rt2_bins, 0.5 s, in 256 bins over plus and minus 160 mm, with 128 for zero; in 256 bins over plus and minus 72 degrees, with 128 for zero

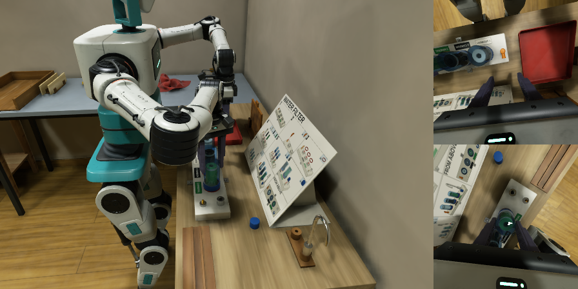R 310 -211 119, 0 0 -100, -93 -37 0, 54. L 379 25 148, 1 0 -100, 1 100 0, 66. Base. Camera 260 -941 648, 8 85 -52, 100 -9 0

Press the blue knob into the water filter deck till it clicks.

0 128 128 128 128 128 128 123 128 128 128 128 128 128 123 128 128 128
